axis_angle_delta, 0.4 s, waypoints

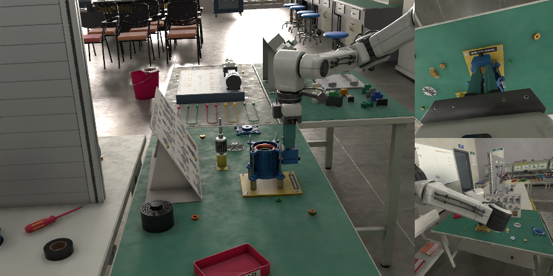R 684 -129 869, 0 0 -100, 0 100 0, 10. Base. Camera 917 1109 1369, 0 -93 -36, -100 2 -5

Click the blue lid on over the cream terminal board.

position: 0.0 0.0 -1.1; rotation: 0.70 -0.43 -0.57 0.1; gripper: 1.0
base: 0.0 0.0 0.0
